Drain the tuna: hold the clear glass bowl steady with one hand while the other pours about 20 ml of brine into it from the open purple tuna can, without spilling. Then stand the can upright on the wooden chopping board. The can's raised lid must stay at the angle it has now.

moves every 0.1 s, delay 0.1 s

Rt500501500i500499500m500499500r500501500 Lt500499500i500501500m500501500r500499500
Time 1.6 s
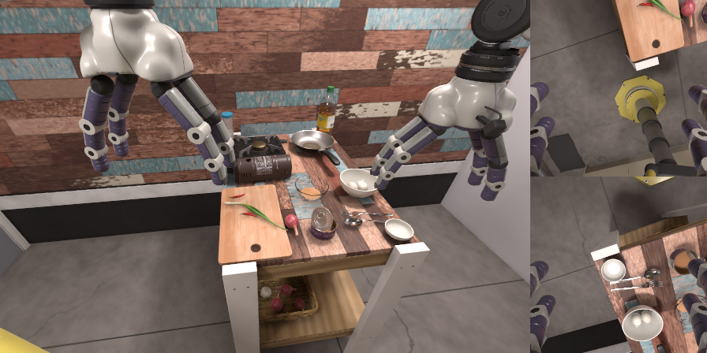C536 R599587362500600500402500518202t529383735i529616735m471616735r471384735e661508262 L451560342500600500598500482202t529617735i529383735m471383735r471617734e338499317

R499501501501498499500t500512500i500488500m500488500r500512500 L504501502500499500500t500488500i500512500m500512500r500488500
R497502502502496498500 L511503505500497500500r500488500
R494504503503492497500t500510499i500490499m500490499r500510499 L521506509499495500500t500490500i500511500m500511500r500489500
R491506505504489496500t500506499i500490499m500490499r500510499 L529508512498493499500t500494500i500511500m500511500r500489500
R489509506506485494500t500505500i500489500m500489500r500511500 L539511516498491499500t500495500i500511500m500511500r500489500e532489515
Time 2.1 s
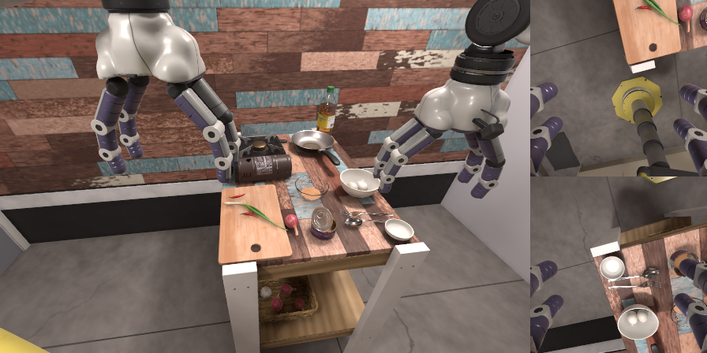C536 R598588364503600503400503510179t529397734i529602735m471602735r471398735e661508263 L457562345500600499599500488180t529603735i529398735m471398735r471602735e342497320

R486511507508482492500t500506500i500488500m500488500r500512500 L548514520498489498500t500495500i500511500m500511500r500489500e539487517
R485512507510479492500t500508500i500488500m500488500r500512500 L554516521499487498500t500493500i500511500m500511500r500489500e544489519
R485512507510477491500t500508500i500488500m500488500r500512500 L557518523499485497500t500492500i500511500m500511500r500489500e545492520
R485513506511476491500t500508500i500488500m500488500r500512500 L559521524499483496500t500492500i500511500m500511500r500489500e547495519
R485513506511477491500t500508500i500488500m500488500r500512500 L558521524498483496500t500491500i500511500m500511500r500489500e545498517
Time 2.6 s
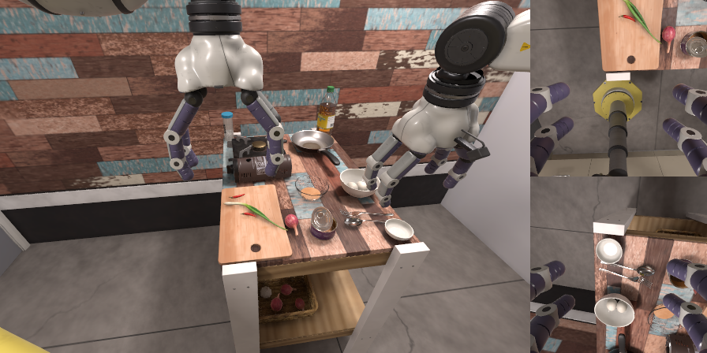C536 R591594368514597520405519475148t529409734i529583734m471583734r471417734e659507264 L483570355502600494599499511150t529592735i529416735m471416735r471584735e365492330

R486514505511477492500t500509500i500488500m500488500r500512500 L558523523498482495500t500491500i500511500m500511500r500489500e544501517
R487514505510477492500t500510500i500488500m500488500r500512500 L558523524499481495500t500491500i500512500m500512500r500489500
R488514504510477492500t500510500i500488500m500488500r500512500 L556526524499480495500t500491500i500512500m500512500r500488500
R488515503510476492500t500510500i500488500m500488500r500512500 L556528523499478495500t500490500i500512500m500512500r500488500
R490515502511476492500t500510500i500488500m500488500r500512500 L555531522498476495500t500490500i500512500m500512500r500488500e539509511
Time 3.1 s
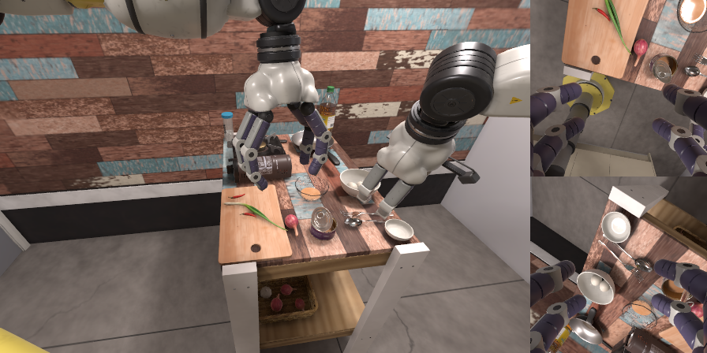C536 R585600372517590541424538447117t529423734i529566734m471566734r471434734e661508263 L510581366507599489591498541120t529578735i529432735m471432735r471568735e392492339

R491515502511476492500t500511500i500488500m500488500r500512500e515508489 L553533522498475495500t500491500i500505500m500505500r500495500e536510510
R491514501511476492500t500512500i500488500m500488500r500512500 L548535520498474495500t500489500i500505500m500505500r500495500e530511509
R491514502510476492500t500512500i500488500m500488500r500512500 L541536518498473494500t500489500e523511508
R491515500510476492500t500512500i500488500m500488500r500512500 L534537514498473494500t500500499e515510506
R493515500510476492500t500512500i500488500m500488500r500512500 L526536511498474494500t500495499i500511498m500511498r500489498e508508505
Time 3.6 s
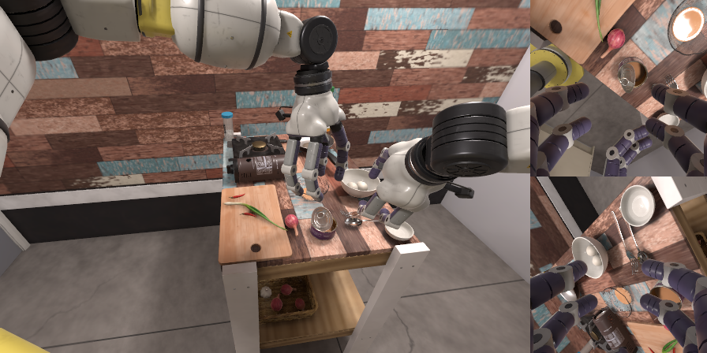C536 R579607374507577563464561430076t529443734i529545735m471545735r471455734e667512259 L538600377517598488560499580090t529560735i529444735m471444735r471556735e413498345

R493515499510477492500t500512500i500488500m500488500r500512500 L518532508498478495500t500495500i500501500m500501500r500499500
R494514499509478492500t500512500i500488500m500488500r500512500 L512528505499482496500t500493500i500506499m500506499r500494499
R495513499508480493500t500512500i500488500m500488500r500512500 L507525503500489497500t500498501i500495501m500495501r500505501
R497511499507483495500t500512500i500495500m500495500r500505500e518515486 L503521501500495497500
R498508498506487497500t500512500i500496500m500496500r500504500e514511487 L500513501
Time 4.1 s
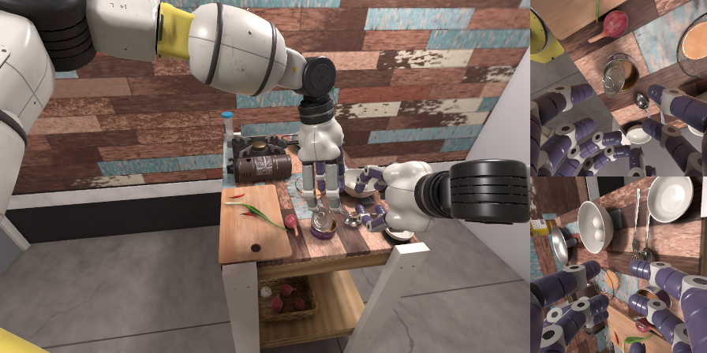C536 R574614375492567574502575433037t529464734i529526735m471526735r471473735e676521254 L546615380525596490533501594082t529555735i529448734m471448734r471552734e419503348

R499505499504490498500t500503500i500499500m500499500r500501500e510509490 L499505501501500499500
R500504499502494498500t500503498i500490497m500490497r500511497
Rt500505500i500499500m500499500r500501500
Rt500506499i500494498m500494498r500506498
Rt500511497i500487495m500487495r500513495
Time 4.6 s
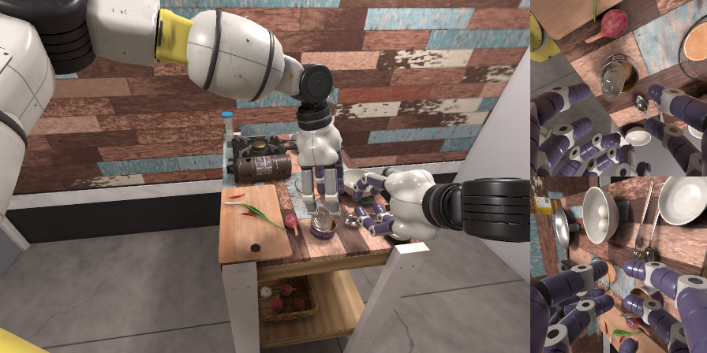C536 R574615375485563576513578438021t529475734i529521733m471521734r471479733e680524250 L546617381526596491533500595085t529555735i529445735m471445735r471555735e418504348

Rt500501500i500499500m500499500r500501500
Rt500498502i500508503m500508503r500492503 L500503500
L500507500
L500513500
L500517501
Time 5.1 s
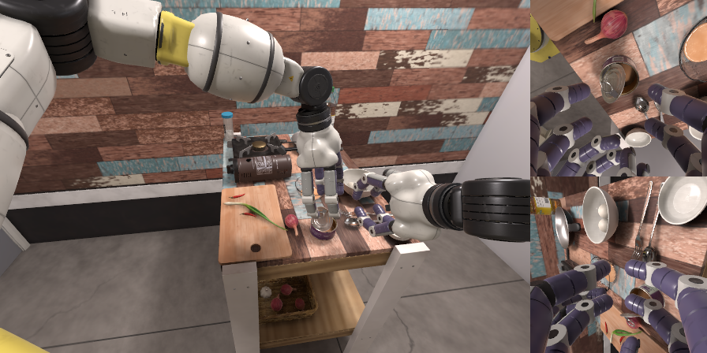C536 R574615375485563576512578438021t529476734i529523734m471523734r471477734e680524250 L546619381526596491533500594085t529555735i529445735m471445735r471555735e418504349

L500523501
L500528501
L500532500e505511505
L500532500e505510505
L500529500
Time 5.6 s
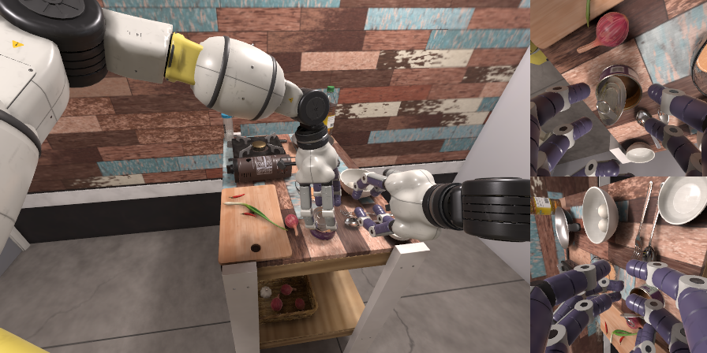C536 R574615375485563576512577438022t529476734i529524734m471524734r471477734e680524250 L546633381526596491533500594085t529555735i529445735m471445735r471555735e420509351

L500525500
L500519500
L500513500
L500507500
hold
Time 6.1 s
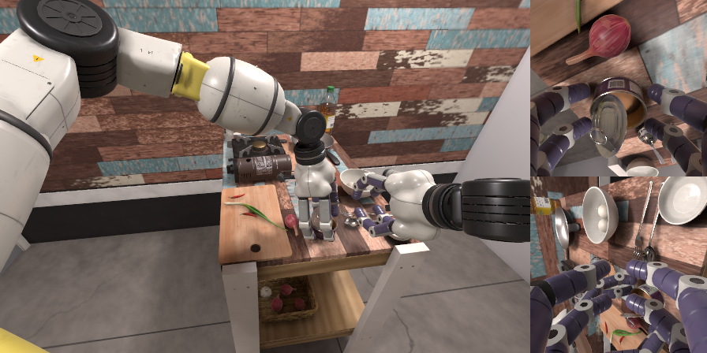C536 R574616375485563576512578438022t529476734i529524734m471524734r471477734e680524250 L546643381526596491533500594085t529555735i529445735m471445735r471555735e422515354

hold
hold
Lt500492500i500507500m500507500r500493500
Lt500487500i500512500m500512500r500488500
Lt500487499i500512500m500512500r500488500
Li500511500m500511500r500489500
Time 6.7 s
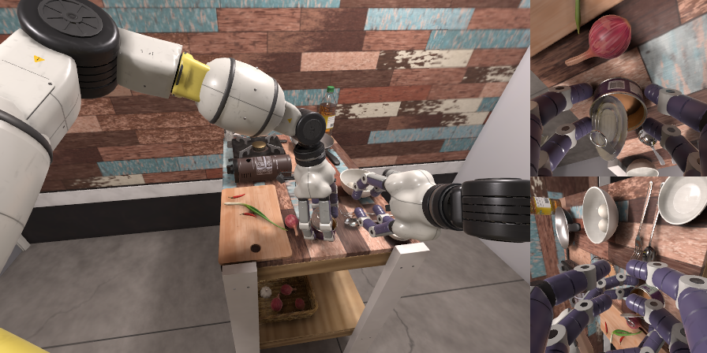C536 R574616375485563576512578438022t529476734i529524734m471524734r471477734e680524250 L546644381526596491533500595071t529548735i529451735m471451735r471549735e422515354

Lt500499500i500501500m500500499r500494500
Lt500496499i500503499m500504499r500497499
Lt500493498i500508497m500508497r500493497
Lt500492498i500511497m500512497r500491497
hold
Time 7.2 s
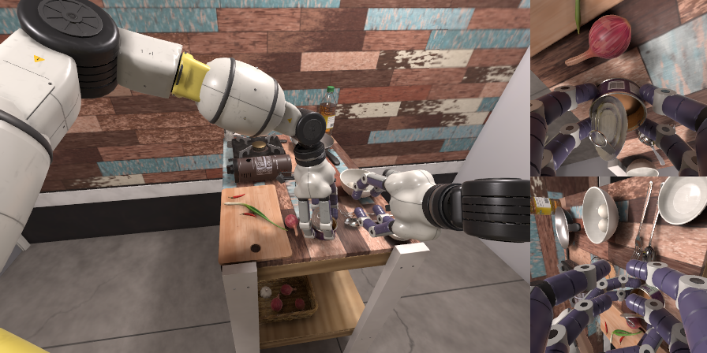C536 R574616375485563576512578438022t529476734i529524734m471524734r471477734e680524250 L546644381526596491533500595060t530542735i529456735m471456735r471543735e422515354

Lm500510498
hold
hold
L500494500
L500488500
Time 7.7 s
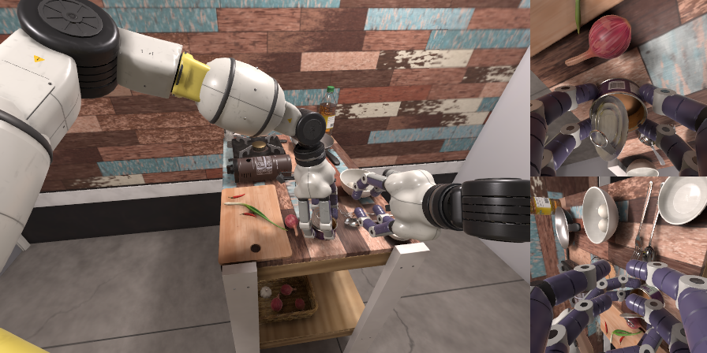C536 R574616375485563576512578438022t529476734i529524734m471524734r471477734e680524250 L546644381526596491533500595059t530542735i529457734m471457734r471542734e422515354

L500479501
L500472501
L500463504500503500500
L500458507500507500500
L500457512500514502500e503497498
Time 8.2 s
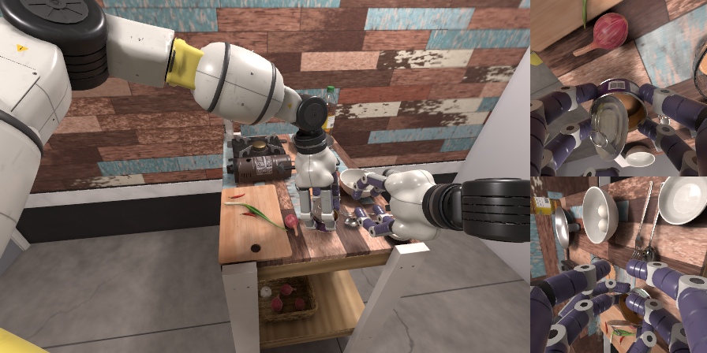C536 R574616375485563576512578438022t529476734i529524734m471524734r471477734e680524250 L546632382526596491534499594059t530542735i529457734m471457734r471542734e420510352

L501460516500520503500e514503500
L502466518502524505500
L502472518504525506500
L502478517506525507500
L502482518507524507500
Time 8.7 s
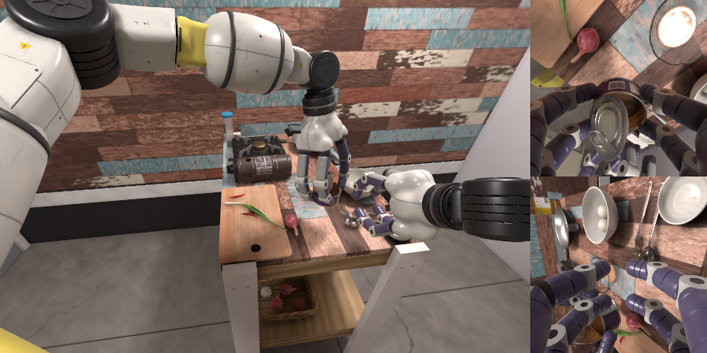C536 R574615375485563576512577438022t529476734i529524734m471524734r471477734e680524250 L546612389517598487564499577059t530542735i529457734m471457734r471542734e425511351

L502485518508523507500
L502486518509523507500
L502486519510523506500
R499500500 L502488519511523505500e518491491
R495502503 L501490520512523504500
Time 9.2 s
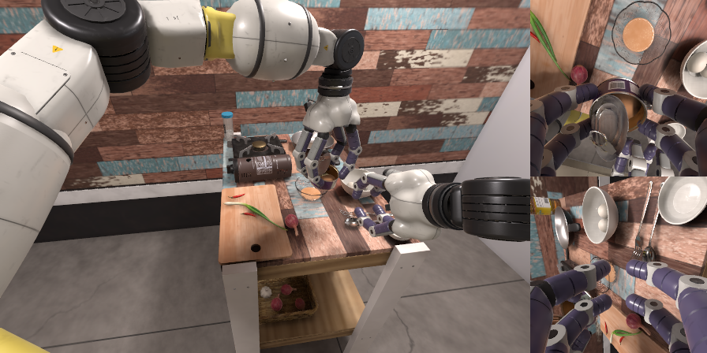C536 R574615375485563576512577438022t529476734i529524734m471524734r471477734e680524250 L546604399503600495590500543059t530542735i529457734m471457734r471542734e438511349

R490504507 L501491520512522504500
R483506513 L500492520512522502500
R478508518e482503526 L500495520512522501500
R472511524e476504533 L500495521513523500500
R467513528e471506538 L499495522513523499500
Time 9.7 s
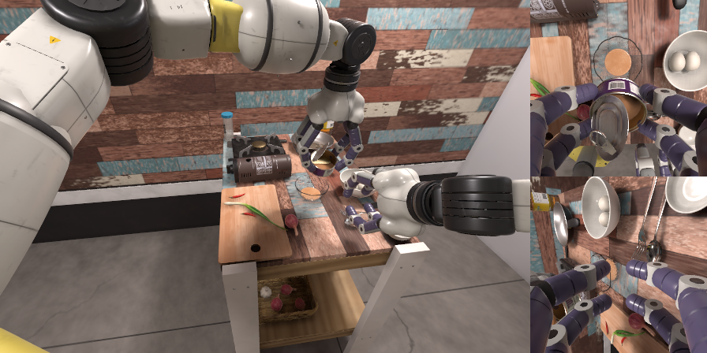C536 R568618379485563576512577438022t529476734i529524734m471524734r471477734e675525258 L546600410499599514600500504059t530542735i529457734m471457734r471542734e440507347

R467514532e469509538 L499496523512522497500
R467513533e469512536 L499499523512522496500
R473512531e474511529 L498500523511521495500
R481509527e480510522 L499500521510519495500
R489506521e487508514 L499501518508516495500
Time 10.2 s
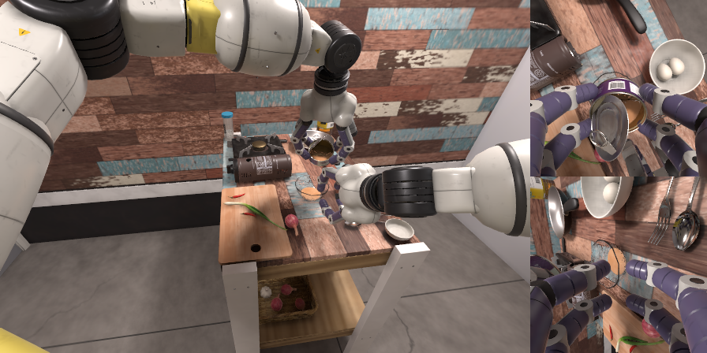C536 R553624393485564575512577437022t529476734i529524734m471524734r471477734e659528276 L546598421510595531595501468059t530542735i529457734m471457734r471542734e429506348

R494504515e493506508 L499503514506513496500
R498502508e499505503 L498504511504510496500
Re502503500 L499503508503507497500
L499502505
L501501501501501499500
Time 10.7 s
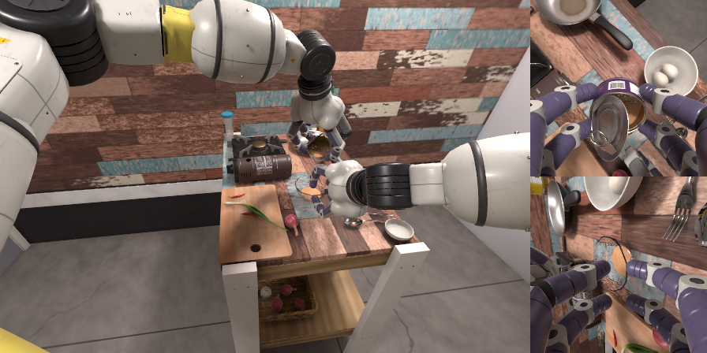C536 R548627402485564576512577438022t529476734i529524734m471524734r471477734e654531281 L546599429524589538584500445059t530542735i529457734m471457734r471542734e418509351

hold
hold
hold
hold
hold
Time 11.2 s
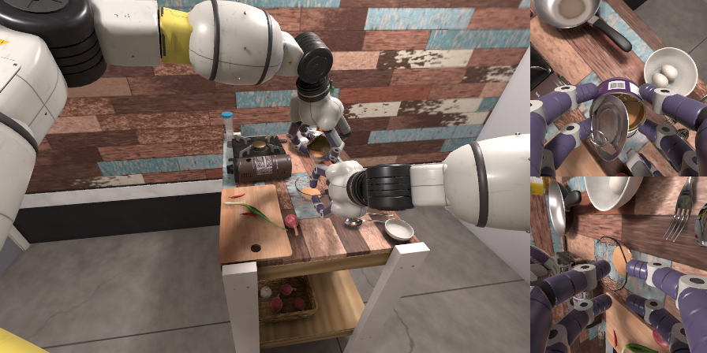C536 R548626402485563576512578438022t529476734i529524734m471524734r471477734e655531281 L546599430525589538583500444059t530542735i529457734m471457734r471542734e417509352

hold
hold
hold
hold
hold
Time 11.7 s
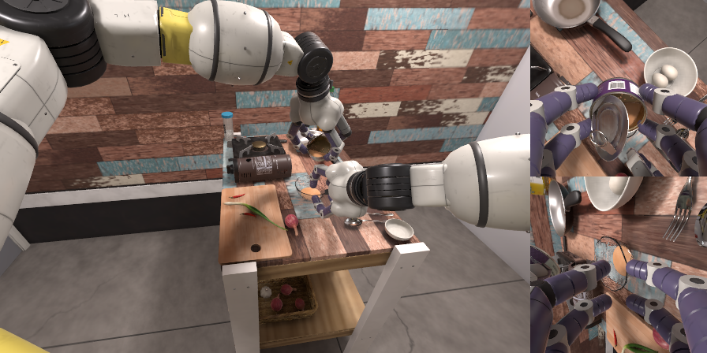C536 R548626402485563576512578438022t529476734i529524734m471524734r471477734e655531281 L546599430525589538583500444059t530542735i529457734m471457734r471542734e417509352

hold
hold
R500501500
R500503502
R499505505
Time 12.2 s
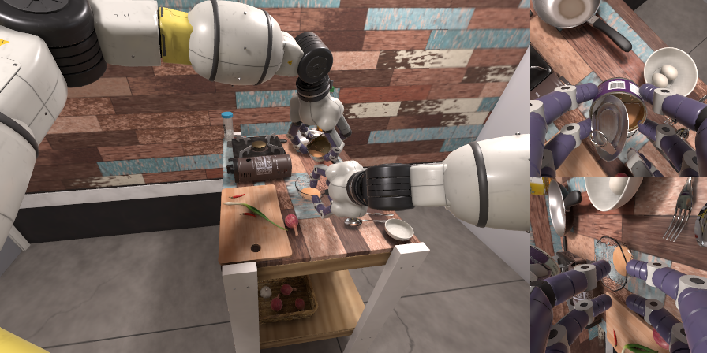C536 R548627402485563576512578438022t529476734i529524734m471524734r471477734e655531281 L546599430525589538583500444059t530542735i529457734m471457734r471542734e417509352

R498509509
R498513511e495509507
R498518513e493512509
R497520513e493515510
R498519512e496516508
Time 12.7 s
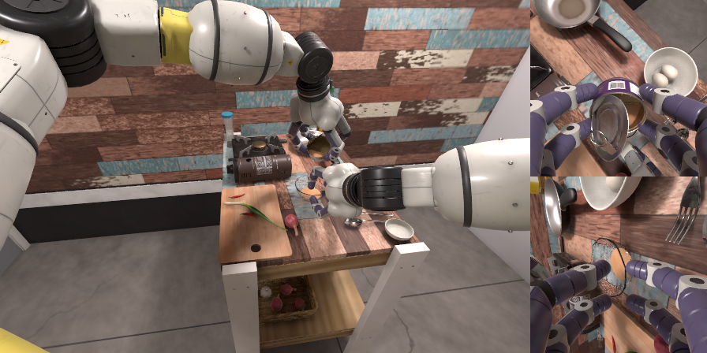C536 R547632406485563576512577438022t529476734i529524734m471524734r471477734e652535284 L546599430525589538583500444059t530542735i529457734m471457734r471542734e417509352

R498516510e496514507
R499513507e497511505
R499509504e497508504
R500505502e500504501
Re501502500
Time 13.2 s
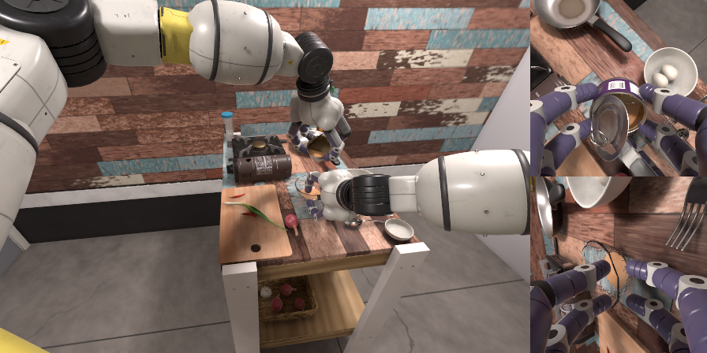C536 R547640411485563576512577438022t529476734i529524734m471524734r471477734e650541287 L546599430525589538583500444059t530542735i529457734m471457734r471542734e417509352

hold
hold
Li501510498m501509499r501491498
Rt500505500i500495500m500495500r500505500
L500502500501500499500
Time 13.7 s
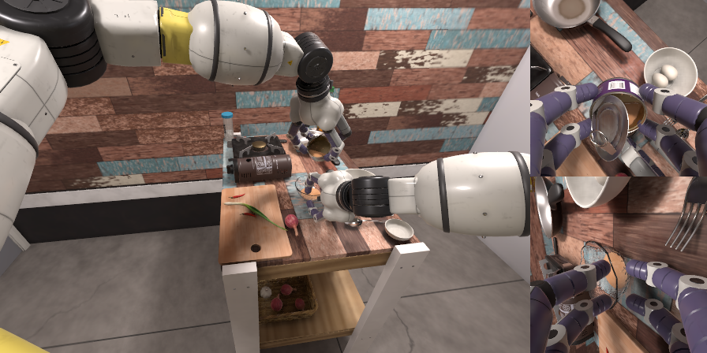C536 R547640411485563576512578438022t529476734i529524734m471524734r471477734e650541287 L546599430525589538583500444059t530542735i529457734m471457734r471542734e417509352

Rt500505500i500495500m500495500r500501500 L500504500
Rt500499500i500495500m500495500 L500507501502500498500
Ri500495500m500495500r500498500 L501508502503500498500
Ri500495500m500495500 L502511503503500498500
Ri500495500m500495500 L504511503504500497500
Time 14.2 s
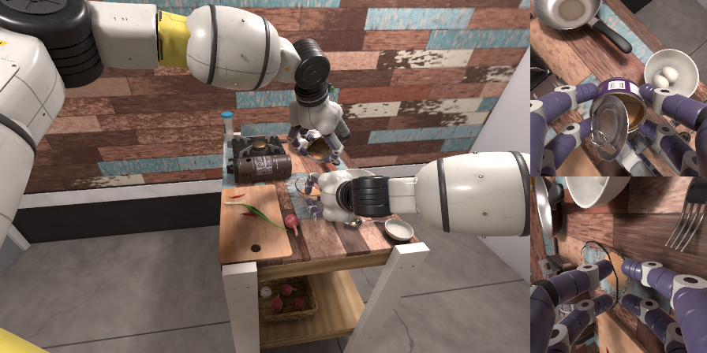C536 R547640411485563576512578438011t529479735i529516735m471516735r471478735e650541287 L546602430527587541583500444059t530542735i529457734m471457735r471542734e416510352

Ri500495500m500495500 L504510504503500497500
Rt500502499i500498499m500498499r500503499 L503507504503501498500
Rt500504499i500498498m500498498r500505498 L501505503502501499500
L501505501501500499500
Ri500498499m500498499
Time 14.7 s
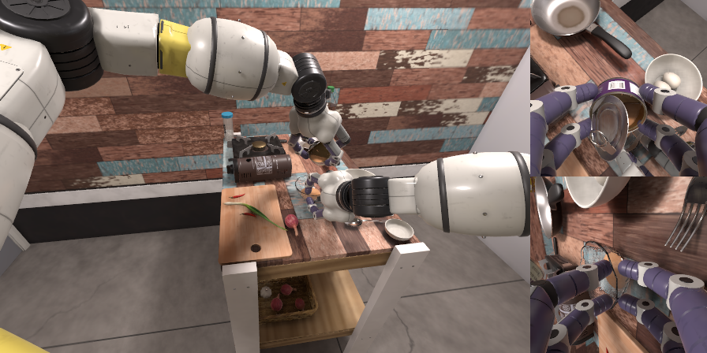C536 R547640411485563576512578438007t529480734i529512734m471512734r471478735e650541287 L548606432530584545583500444059t530542735i529457734m471457735r471542734e415511353

Rt500502499i500497499m500497499
hold
hold
hold
hold
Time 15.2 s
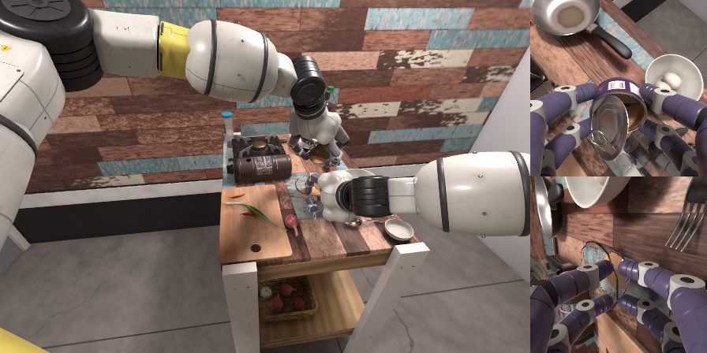C536 R547640411485563576512577438006t529480734i529512734m471512734r471479734e650541287 L548607432531584545583500444059t530542735i529457734m471457735r471542734e415512353

L501499501501500500500
L501499502502500499500
L502500503502500498500
L502501503503500498500
L502501503504500497500e499496498
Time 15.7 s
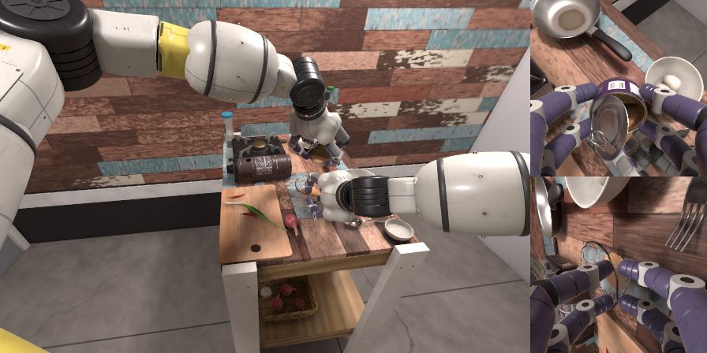C536 R546640411485563576512577438006t529480734i529512734m471512734r471479734e650541287 L549607433532582547583500444059t530542735i529457734m471457735r471542734e415511353

L502501502505500497500
L500500501506500496500
L499499499507500495500
L497499497507500495500
L497499496506500496500
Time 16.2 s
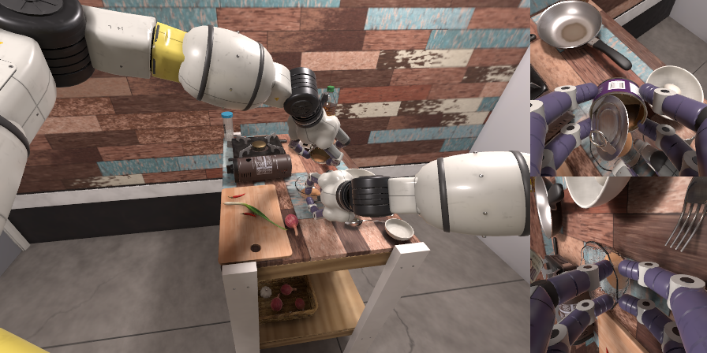C536 R547640411485563576512577438006t529480734i529512734m471512734r471479734e650541287 L550607435536577553583500444059t530542735i529457734m471457735r471542734e412509352

L498499497506500496500
L498500497506501496500e492497499
L498500497506501496500
L498499497507500495500
L498500497507500495500
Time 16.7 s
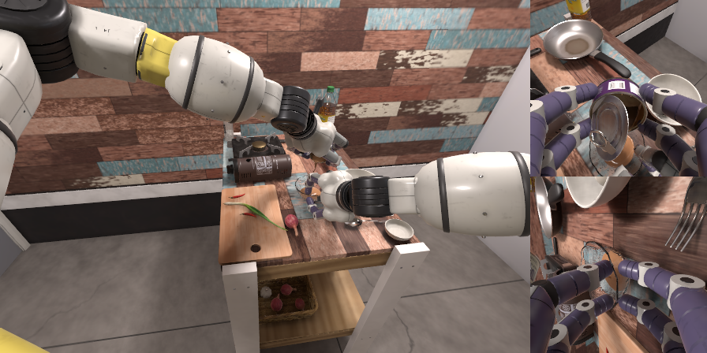C536 R547641411485563576512577438006t529480734i529512734m471512734r471479734e650541287 L549606433542566563583500444059t530542735i529457734m471457735r471542734e408508351

L498500497507500496500e490508503
L498500497506500496500
L498500496506500496500
L498500498506500496500
L498500498506500496500
